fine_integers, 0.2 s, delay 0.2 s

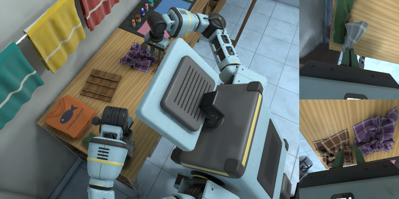R 511 -325 909, 0 0 -100, 99 -10 0, 31. L 446 158 955, 1 0 -100, -6 -100 0, 4. Base. Camera 217 372 1811, 21 -43 -88, -91 -41 -2
51055,-32502,90934,-23330,-21014,45,3113,44584,15834,95458,-31397,890,-102,359,0,0,0

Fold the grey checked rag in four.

51053,-32505,90933,-23331,-21013,46,3113,44686,15842,95461,-31424,1442,-105,413,-15,5,1
